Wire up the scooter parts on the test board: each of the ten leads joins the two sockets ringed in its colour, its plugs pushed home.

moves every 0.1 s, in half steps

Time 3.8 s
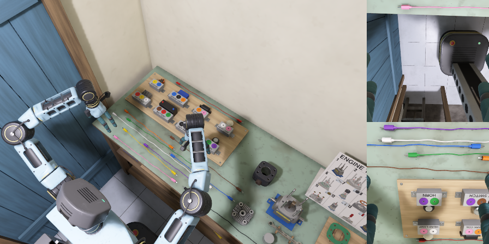C558 R502782394500600500422500562112t519434631i519566631m481566631r481434631e501738318 L396764423500600500579500438112t519566631i519434631m481434631r481566631e331725385

R500500496 L500498496
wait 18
R501492497 L501494497
R501478497e497484504 L501480497e503480501
R500464496e499466503 L501464497e503462501
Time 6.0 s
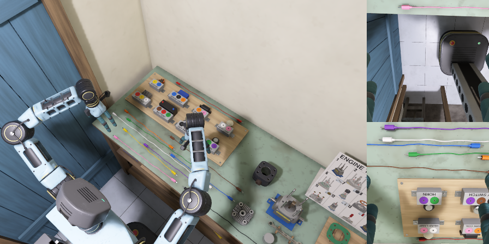C558 R503779394500600500422500562112t519434631i519566631m481566631r481434631e501738318 L396763423500600500579500438112t519566631i519434631m481434631r481566631e331724385

R500456496e501456502 L500454496e501452502
R500462496e499462503 L500460496e501460502
hold
hold
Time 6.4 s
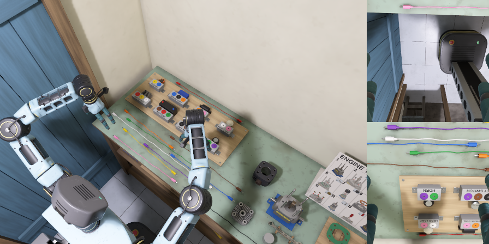C558 R502774394500600500422500562112t519434631i519566631m481566631r481434631e501731318 L396757423500600500579500438112t519566631i519434631m481434631r481566631e331717385

hold
hold
hold
hold
B504500500
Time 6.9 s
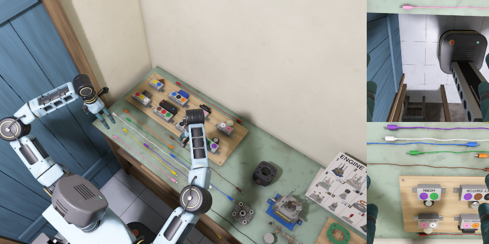C558 R502774394500600500422500562112t519434631i519566631m481566631r481434631e501731318 L396757423500600500579500438112t519566631i519434631m481434631r481566631e331717385

B513500499
B524500498
B535501497
B543501496
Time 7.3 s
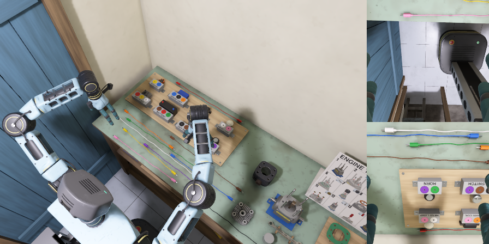C558 R508773400500600500422500563112t519434631i519566631m481566631r481434631e507731325 L402757429500600500578500438112t519566631i519434631m481434631r481566631e337717393

B547501496
B546500496
B541500497
B533500497
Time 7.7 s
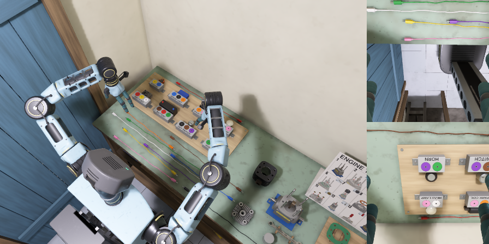C558 R523774416500600500423500563112t519434631i519566631m481566631r481434631e519731339 L416757447500600499577500437112t519566631i519434631m481434631r481566631e350717409

B522500498
B510500499
R495496491
hold
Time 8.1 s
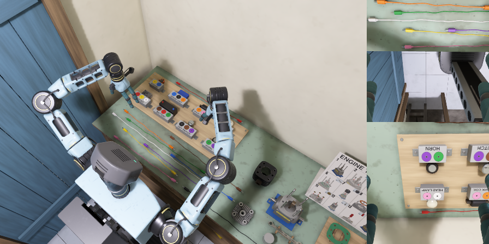C558 R526774420500600500423500564112t519434631i519566631m481566631r481434631e524730343 L420757451500600500577500436112t519566631i519434631m481434631r481566631e354717414

hold
hold
hold
L502500499
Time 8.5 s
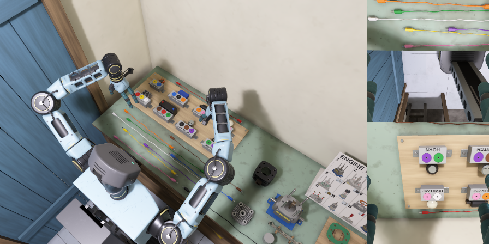C558 R526774419500600500423500564112t519434631i519566631m481566631r481434631e523731343 L420757450500600500577500437112t519566631i519434631m481434631r481566631e354717414

hold
hold
R508506503508498507500t500509500i500491500m500491500r500509500 L496506497500504500500t500490500i500510500m500510500r500490500
R518516513518498518500t500512500i500488500m500488500r500512500 L497516504500510500500t500488500i500512500m500512500r500488500
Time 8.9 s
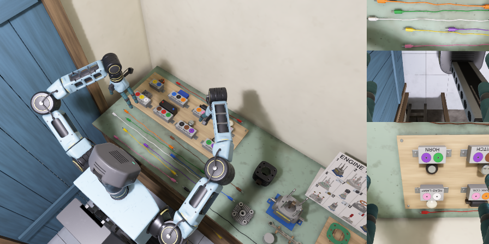C558 R526774419499600501423499563112t519436631i519564631m481564631r481436631e524731343 L420757450500600500577500436112t519564631i519435631m481435631r481564631e354717414

R527528526528496528500t500511500i500489500m500489500r500511500 L497526506499518503500t500489500i500512500m500512500r500488500
R532536535538498534500t500511499i500490499m500490499r500510499 L496532509499522503500t500489500i500511500m500511500r500489500
R532546544546500537500t500511499i500489499m500489499r500511499 L493536508499526503500t500489499i500511500m500511500r500489500
R530554552553504540500t500511495i500489497m500489497r500511497 L489540510498528501500t500489495i500511496m500511496r500489496
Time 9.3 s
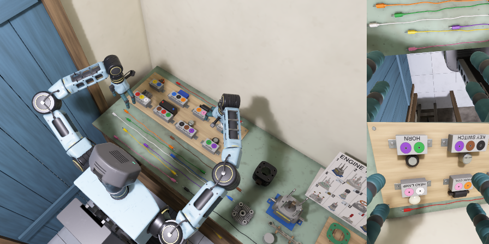C558 R531780426481596520424473560082t519452631i519550631m481550631r481450631e530738340 L419763452499600499569500427082t519548631i519450631m481450631r481550631e353720415

R519560558556506538500t500513487i500488490m500488490r500512490 L489540508500530500500t500488488i500511491m500511491r500489491
R510562562558510537500t500516483i500484484m500484484r500516484 L489542510500530500500t500484483i500514485m500514485r500486485
R496560565560514536500t500514485i500485483m500485483r500515483 L491540509498530501500t500486485i500515484m500515484r500485484
R485558566560518536500t500510490i500488487m500488487r500512487 L491540509498528501500t500490489i500512486m500512486r500488486
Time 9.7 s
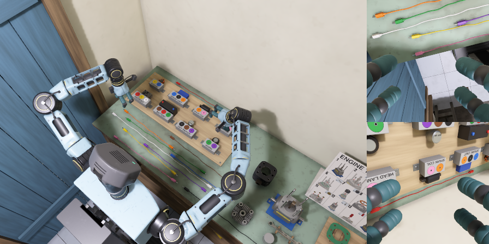C558 R532789436464581546435443550051t519468617i519535621m481535621r481465621e537751335 L417769454499600499557500418053t519533618i519464622m481464622r481536622e352724417

R471550565559522535500t500509494i500491491m500491491r500509491 L491540509498528501500t500492494i500509490m500509490r500491490
R461542563559524535500t500509497i500492495m500492495r500508495 L491540509500530500500t500492497i500508494m500508494r500492494
R449530558558528533500t500509498i500491497m500491497r500509497 L490540507497530499500t500490498i500509497m500509497r500491497
R445520554556532534500i500490499m500490499r500510499 L490540507497530499500t500494499i500510499m500510499r500490499
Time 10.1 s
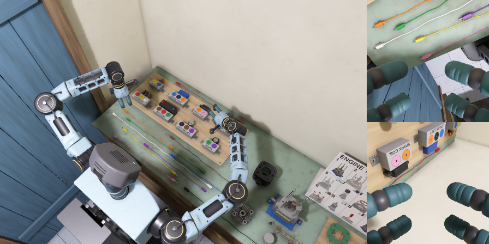C558 R526797450458549576457415531026t519481609i519523610m481523610r481477610e539766332 L416777456498600498539499408027t519520609i519477610m481477610r481523610e351728419

R442508544553536533500t500505500i500494500m500494500r500506500 L489540508497530499500t500495500i500505500m500505500r500494500
R442498535551540532500i500495500m500495500r500505500 L489542510500530500500t500497500i500505500m500505500r500495500
R447490523544544529500t500504498i500495497m500495497r500505497 L489542508500530500500t500498499i500503498m500503498r500497498
R450484513537548528500t500500499i500499499m500499499r500501499 L489542508499530498500t500494496i500509494m500509494r500491494
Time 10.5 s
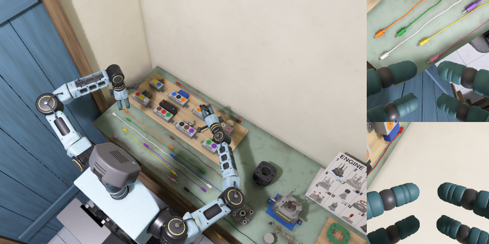C558 R517798458471518594478403511013t519486609i519515609m481515609r481485609e536780330 L414784458498600497522497403015t519515609i519484609m481484609r481516609e349732420

R457482500529550525500t500500501i500499500m500499500r500501500 L488542506499528498500t500498499i500503498m500503498r500496498
R463484490519550524500t500499501 L488544506499528498500t500496498i500507497m500507497r500493497
R472492476508554523500 L485544506500530500500t500502502i500498503m500498503r500503503
R479502464496558522500 L485546506500530500500i500497503m500497503
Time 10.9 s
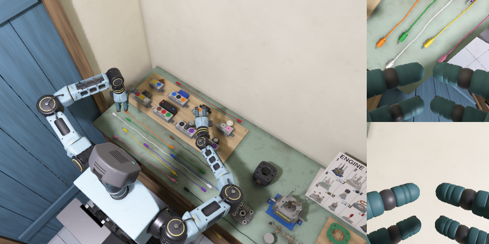C558 R511795458494503600493400502012t519486609i519514609m481514609r481486609e536776332 L412791460498600496507496400006t519512607i519489606m481489606r481510606e348737421

R482514448481558524500 L484546504500530500500t500503502
R481528438467556524500 L483546502500530500500
R475538430457548525500 L482546500500530500500
R469548424448540525500 L479546499502530499500
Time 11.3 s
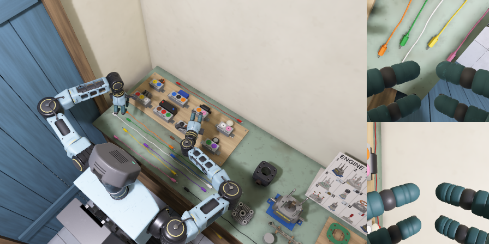C558 R508799448529519594512402516012t519486609i519514609m481514609r481486609e535774335 L409800461497600496487496401012t519514609i519486609m481486609r481514609e346742421

R459552418443530525500e490488519 L479546499502530499500
R453556414440522527500e492488515 L480546497503530501500
R446556411439518530500e490490516 L482544496503530501500
R444554410437514531500 L481542494503528501500
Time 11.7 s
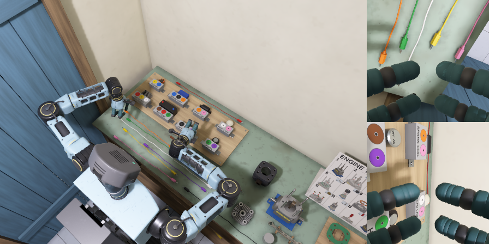C558 R501810434536553576531416544012t519486609i519514609m481514609r481486609e534772337 L405809462497600498469497405013t519514609i519486609m481486609r481514609e343749421

R438550408438512532500 L481540494504528500500
R435548406439510534500 L480538492504528500500
R431542403439510534500 L480538492505530502500
R432538400439512534500e481520515 L480536492504530503500
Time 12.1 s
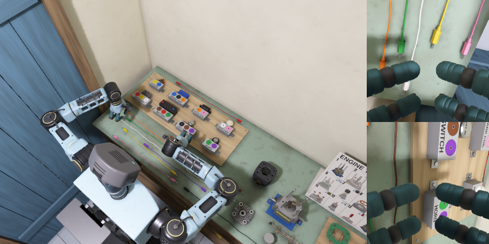C558 R492818419529580553546440565012t519486609i519514609m481514609r481486609e532775339 L403815461497600500456498410013t519514609i519486609m481486609r481514609e341765418

R429530399439514534500e477520517 L480536492504530503500
R432524400441516533500e478524514 L480534492504528503500
R437516409445516529500e476524515 L480532492505526502500
R446510422451514523500e481512515 L483528493504522503500
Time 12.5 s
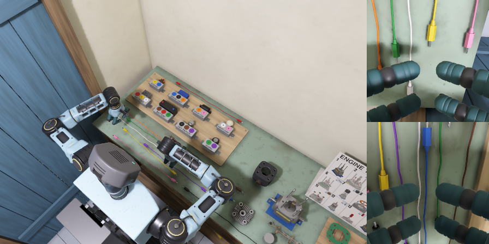C558 R478825399514598516561479577012t519486609i519514609m481514609r481486609e528778341 L399822461496600503439500421013t519514609i519486609m481486609r481514609e339774414

R458504441462512518500e488494515 L486520494504518503500
R471500457472510512500e493488513 L489514497504512503500
R485500476484508508500e495494507
R493498490 L498502496501504502500
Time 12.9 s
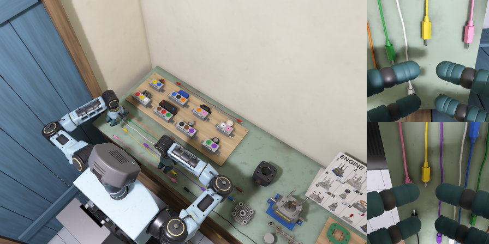C558 R472825390506600497566498575012t519486609i519514609m481514609r481486609e527778343 L397825460495600505433500426013t519514609i519486609m481486609r481514609e338777412

L500498496
R499498498
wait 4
R500498496 L500496496
hold
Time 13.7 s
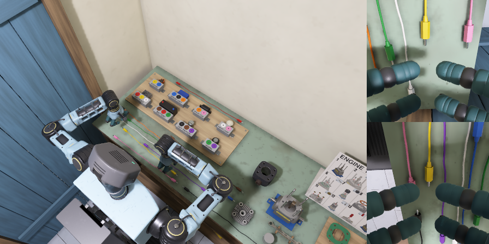C558 R472825390505600496567500575012t519486609i519514609m481514609r481486609e527778343 L397825460495600505432500427013t519514609i519486609m481486609r481514609e338776412

hold
L500498496
R501500497
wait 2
R494512505 L514512484
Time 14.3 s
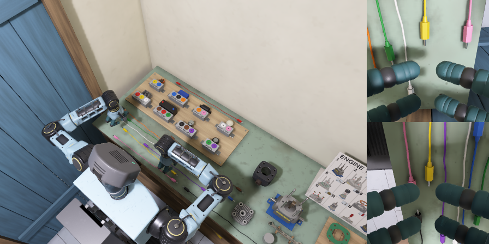C558 R472825390505600496567500575012t519486609i519514609m481514609r481486609e527778342 L397825460495600505432500427013t519514609i519486609m481486609r481514609e338776412

R487526514500502500500 L530526471
R476542524 L549540456500502500500
R472550528500504500500 L557548450
R473548526500504500500 L554546452
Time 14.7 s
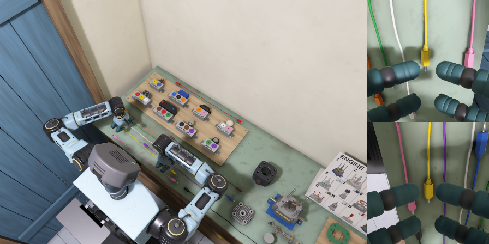C558 R469831394505600495568500574012t519486609i519514609m481514609r481486609e523780345 L404831454494600505431499427013t519514609i519486609m481486609r481514609e340774415

R477538521502504499500 L544538459
R484528513 L532526470501502497500
R489518508503502501500 L523516479
hold
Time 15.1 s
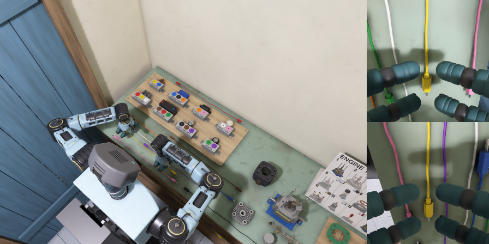C558 R465837397505600495569500572012t519486609i519514609m481514609r481486609e518782347 L410837448495600505431500428013t519514609i519486609m481486609r481514609e342776416

hold
L503500496
hold
hold
hold
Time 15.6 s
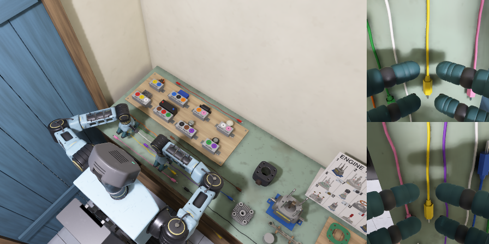C558 R465837397505600495569500572012t519486609i519514609m481514609r481486609e518783347 L411837448495600505431500428013t519514609i519486609m481486609r481514609e343777416

R501514497 L500514496500498500500
R502534499 L500532496
R502558499 L503558496500496500500
R501572497500502500500 L503572496500496500500
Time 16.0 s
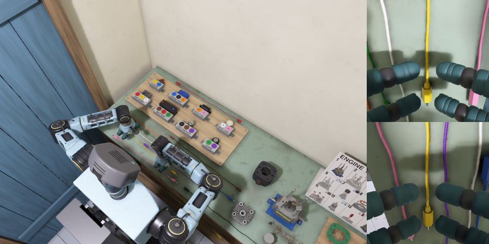C558 R465842398505600495569500572012t519486609i519514609m481514609r481486609e518785347 L411842448495600505432500427013t519514609i519486609m481486609r481514609e344780416

R501562497 L503560496500496500500
R498540496 L501538497
R499520498 L501520497
R498510496
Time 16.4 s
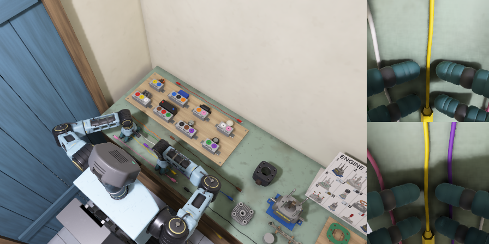C558 R465850398505600495570500572012t519486608i519514608m481514609r481486609e516788346 L411850448495600505433500426012t519514609i519486609m481486609r481514609e345785414

R501508497 L501506497
L499506498
Rt500499502i500501502
Lt500501502i500500502
Rt500498503i500502503
Li500499502
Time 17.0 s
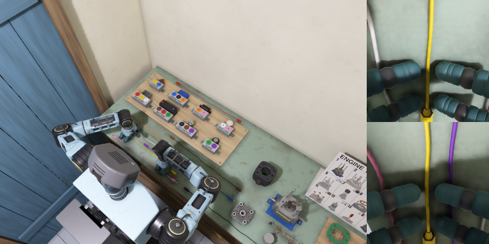C558 R465851397504600496570500572011t519486608i519514608m481514609r481486609e516788346 L411850448495600505433500426012t519514608i519486608m481486609r481514609e345785414

R503504496t500498503 L497502499i500499502
R505500493t500498503i500502503 L496498502t500501502
R509498491t500498503i500502503 L493498504t500501503i500499503
R511502487i500502503 L491500505t500502503
R510504488 L493502504
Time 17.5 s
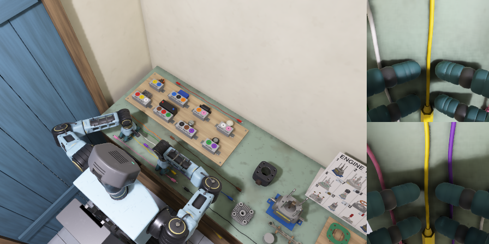C558 R466850397504600496570500572012t519486609i519514609m481514609r481486609e517788345 L411850449495600504433500426011t519514609i519486609m481486609r481514609e344784414

Rt500498502i500502502
R503506494 Li500498502
hold
L497504499
hold
Rt500504501i500496501m500495500r500505500 Lt500496500i500505500m500505500r500495500
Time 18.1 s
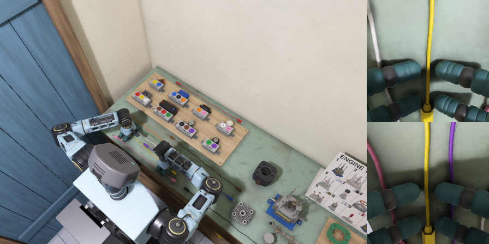C558 R467850396505600496570500572012t518486609i519514609m481514609r481486609e518788344 L410850449495600505433500426011t519514609i519486609m481486609r481514609e344784414

Rt500505500i500495500 Lt500495500
Rt500505500i500495500m500495500r500505500 Lt500495500i500505500m500505500
Rt500505500i500495500m500495500r500505500 Lt500495500i500505500m500505500r500495500
Rt500505500i500495500m500495500r500505500 Lt500495500i500505500m500505500r500495500
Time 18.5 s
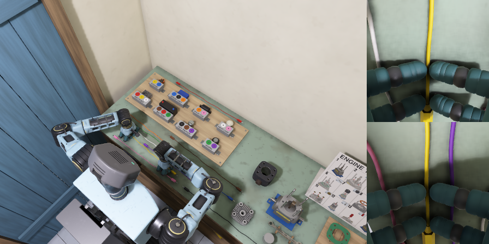C558 R467850396505600496570500572001t518492609i519509608m481509609r481491609e518788344 L410850449495600505433500426000t519508609i519492608m481491609r481509609e344784414

Rt500505500m500495500r500505500 Lm500505500r500495500
Rt500504501i500496501m500495500r500505500 Lt500496500i500504500m500505500r500495500
Rt500505500m500494499r500506499 Lt500495500i500505500m500506499r500495499
Rt500505500i500495500m500499499r500506499 Lt500495500m500506499r500494499
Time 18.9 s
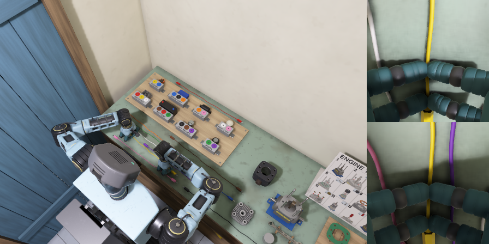C558 R467850396505600496570500572000t519495609i519507610m481507611r481493611e518788344 L410850449495600505433500426000t519505610i519493609m481493611r481507611e344784414

Rt500504497i500493495m500492494r500508494 Lt500499499i500501499m500502498r500498498
Rt500511490i500482484m500481482r500518482 Lt500496497i500506496m500507495r500493495
Rt500517481i500475471m500474468r500524468 Lm500507494r500493494
R501502497t500517481i500475470m500475467r500524468 L501500497m500508494r500492494
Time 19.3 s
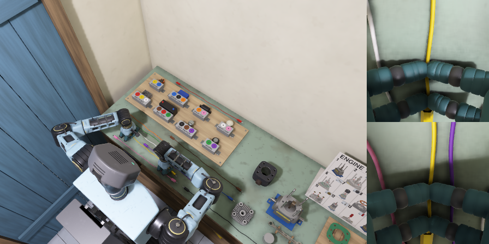C558 R467850396505600496570500572000t519496609i519507609m481505610r481495610e518788344 L410850449495600505433500426000t519505609i519493609m481494611r481506611e344784414

R505480497t500517482i500476472m500476469r500524470e507486505 L507478496t500495497i500507496
R513454500503500501500 L517454493500498500500t500496498i500506497m500507495r500493495
R530428505514504506500t500516483i500477473m500476470r500523471 L538428487499486489500t500496497
R547416507527508513500t500514486i500479478m500478475r500521476 L557418479495474478500i500507495m500508494r500492494
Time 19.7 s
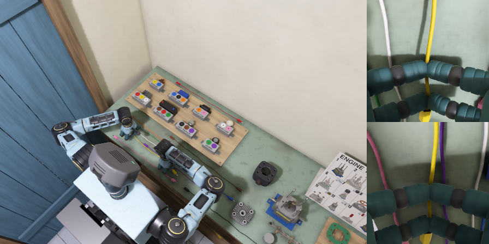C558 R469844397504600498570499571000t519496609i519507609m481505610r481495610e521785344 L413844449497600504435501424000t519505610i519493610m481494611r481506611e345783415

R562416510540510520500t500513489i500481482m500480480r500519480 L579418474495460469500t500495496i500508495
R574420513545508526500t500514486i500479478m500478475r500521476 L596424472494450463500i500508494m500509493r500491493
R583426515549508529500t500516484i500477475m500477472r500523473 L607430471495444460500t500494496i500509494m500510493r500490493
R591432518551508532500t500517482i500476471m500475468r500524469 L615434469497442459500t500494495i500509493m500510492r500490492
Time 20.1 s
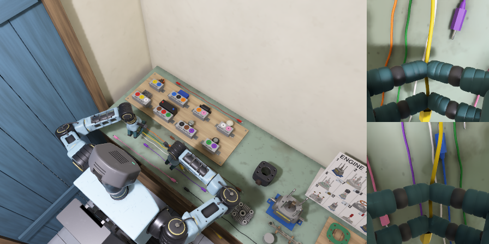C558 R480831400490597522575492566000t519496609i519507609m481505610r481495610e535782330 L428831445516599503458509410000t519505610i519493610m481494611r481506611e349789416

R598436519551512532500t500518481i500475470m500475467r500524468e559492372 L623438467500444457500t500493495i500510493m500511492r500489492
R607438519550514535500e547492369 L629440462502446456500i500511492m500511491r500488491
R614440519547518534500t500517481e533490379 L634444459504450455500t500493494m500512490r500488490
R618444519546522532500 L638446457505456454500t500492494i500512491r500487490
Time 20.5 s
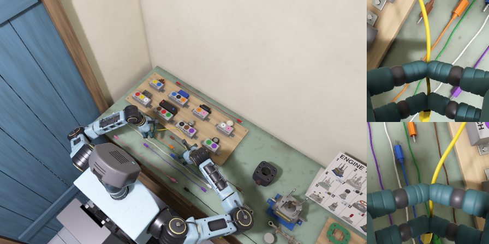C558 R497820404475583550581490558000t519496609i519507609m481505610r481496610e544781308 L450821439537592512493516402000t519505610i519493610m481494611r481506611e361799417

R622448522542526528500 L641450455505462454500m500513489r500487489
R624454521538528525500 L642452453507470453500t500492493i500513490
R624458521534532523500 L641454451507478453500t500491493i500513489m500514488r500486488
R624462521533536519500 L640458449508484455500i500514489
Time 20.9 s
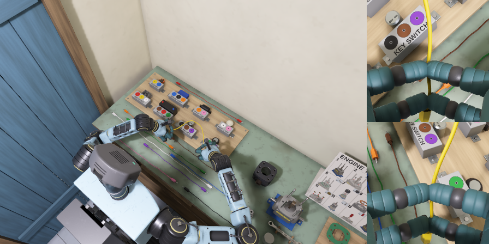C558 R518811409472565571591493542000t519496608i519507609m481505610r481496610e546780294 L475812432556579525517518403000t519505610i519493610m481494610r481506611e379808415

R624464521531538516500 L640462449506492456500t500491492i500514488m500515487r500485487
R624466521529540512500 L641464446506498456500r500485486
R624470521527542508500 L641468446505504457500t500490492i500515487m500516486r500484486e587518468
R622472522525544505500 L641470446503508458500t500490491m500516485r500484485e582512466
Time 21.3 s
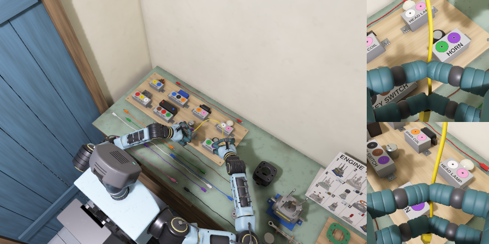C558 R539805413485550585598496519000t519496608i519507609m481505610r481496610e545780289 L500806424573562529525516404000t519505610i519493610m481495610r481506611e396813410

R621474520523544501500 L641474446502512456500t500489491i500516486m500517485e577508466
R621476520522544500500 L641476446500514457500t500489490i500517485m500517484r500483484e577504462
R621478520523544497500 L641480446498514458500r500482483e578500459
R619482521523542497500 L638482448495512460500t500488489i500517484m500518483e580494458
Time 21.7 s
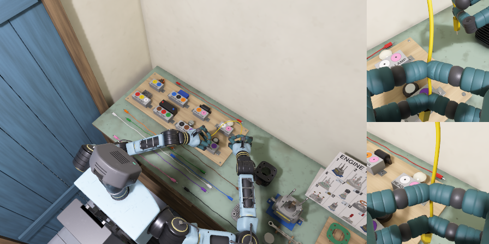C558 R561800417508538592600496493000t519496608i519507609m481505610r481496610e545782290 L526800415587543523521510403000t519505610i519494610m481495610r481506611e410813404

R610486519523536497500 L626486452495508464500i500518483m500518482r500482482
R596490515521528498500 L611490458495504469500r500481481
R576492512518522500500 L589494467496500475500t500487488i500519482m500519481
R559494510516516501500 L567498474497496481500r500480480
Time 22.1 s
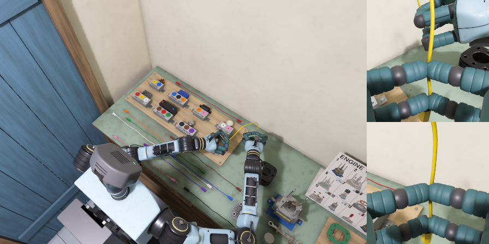C558 R580798420524526593597497475000t519496608i519507609m481505610r481496610e544785295 L547798408594527520520503402000t519505609i519494610m481495610r481505611e423811396

R540496508513510502500 L547502482498494488500i500519481m500519480r500480479
R526498507 L529504487500496491500t500486487i500520480
R513498502504504500500t500516484i500477474m500476471r500523472 L514504493m500520479r500479478
Rt500514487i500479479m500479476r500521477 Lt500486486i500520479r500479477
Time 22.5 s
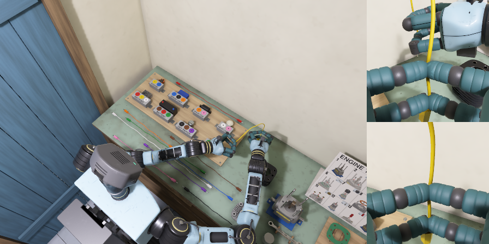C558 R586798421528521594596500471000t519496608i519507609m481505610r481496610e543786297 L554798405595521522522500402000t519505609i519494610m481495610r481505610e428810391

Rt500511490i500482484m500481482r500518482 Lt500488489i500518483m500518483r500481482
Rt500509493i500485488m500485486r500515487 Lt500490491i500515487m500515486r500484485
hold
Rr500515486
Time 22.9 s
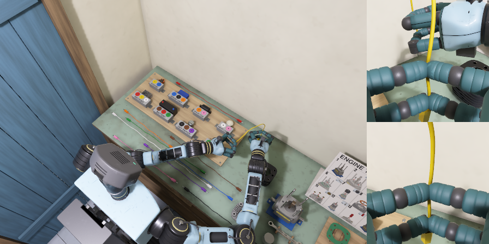C558 R586798421529521593596500470000t519496609i519507609m481506610r481495610e543786297 L554798405595521522522501402000t519505609i519494610m481495610r481506611e428811390

hold
R496498500
R492498502 L495498503
hold
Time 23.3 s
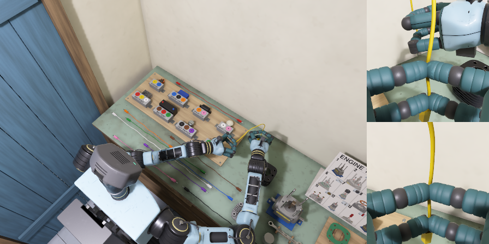C558 R586798421529521593596500470000t519496609i519507609m481506610r481495610e543787297 L554798405595521522522501402000t519505609i519494610m481495610r481506611e428811391

L495498503
hold
hold
hold
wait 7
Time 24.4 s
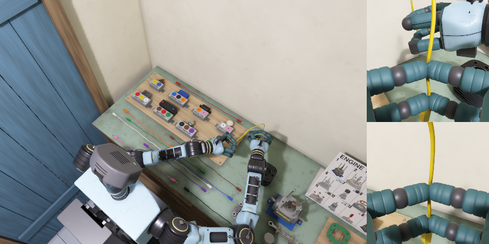C558 R586798421529521593596500470000t519496609i519507609m481506610r481495610e543787298 L554798405595521522522501402000t519505609i519494610m481495610r481506611e428811391

hold
hold
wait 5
B500501502
B501508509
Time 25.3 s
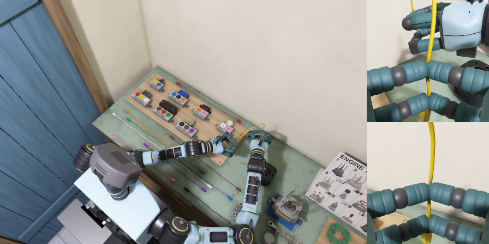C558 R585798422529520594596500471000t519496609i519507609m481506610r481495610e543787298 L553798406595521522523501403000t519505609i519494610m481495610r481506611e428811391

B502520523
R489496506500500500500 B502534537
B503545550
B503553559
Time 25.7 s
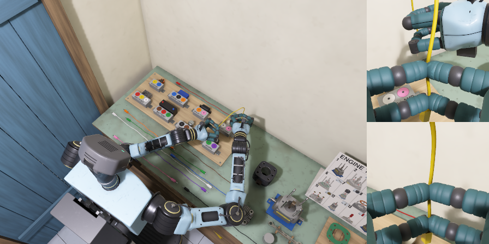C558 R559798452517520596599500483000t519496609i519507609m481506610r481495610e535787320 L529798432592521534534500406000t519505609i519494610m481495610r481506611e410811400

B503559567
B503563571
B503563572
B503561570
